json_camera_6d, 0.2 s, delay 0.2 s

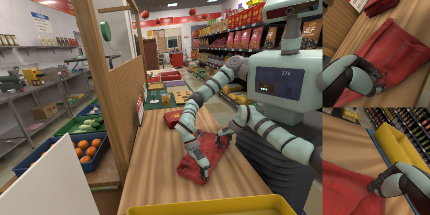R 169 274 617, 10 92 37, 41 30 -86, 0, tips 11 40 103, 18 37 104, 4 43 105. L 319 190 771, 19 92 33, 92 -4 -39, 12, tips 13 -27 104, 18 -51 105, 3 -52 105. Base. Camera 1333, -10 -92 -37
{"right": {"position": [0.169, 0.274, 0.617], "rotation": [0.906, -0.238, 0.350, 0.412, 0.302, -0.860], "gripper": 0.000, "thumb": [0.011, 0.040, 0.103], "index": [0.018, 0.037, 0.104], "middle": [0.004, 0.043, 0.105]}, "left": {"position": [0.319, 0.190, 0.771], "rotation": [0.348, -0.379, 0.858, 0.919, -0.043, -0.392], "gripper": 0.012, "thumb": [0.013, -0.027, 0.104], "index": [0.018, -0.051, 0.105], "middle": [0.003, -0.052, 0.105]}, "base": [0.000, 0.000, 0.000]}

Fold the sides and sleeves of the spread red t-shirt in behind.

{"right": {"position": [0.169, 0.276, 0.617], "rotation": [0.906, -0.238, 0.350, 0.412, 0.302, -0.860], "gripper": 0.000, "thumb": [0.015, 0.056, 0.096], "index": [0.016, 0.028, 0.099], "middle": [0.004, 0.038, 0.102]}, "left": {"position": [0.328, 0.187, 0.783], "rotation": [0.351, -0.383, 0.855, 0.912, -0.067, -0.404], "gripper": 0.013, "thumb": [0.013, -0.027, 0.104], "index": [0.018, -0.052, 0.106], "middle": [0.003, -0.051, 0.105]}, "base": [0.000, 0.000, 0.000]}
